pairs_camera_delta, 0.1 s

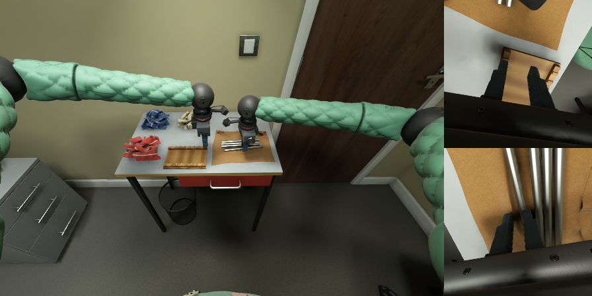R 101 -5 820, 0 69 72, -14 -72 68, 16. L -71 -32 770, 0 69 73, 7 72 -69, 30. Base. Head 0 46. Camera 1418, 0 -69 -72

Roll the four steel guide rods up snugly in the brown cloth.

R: position x=-1 y=-3 z=-2 | L: position x=+0 y=+0 z=+0
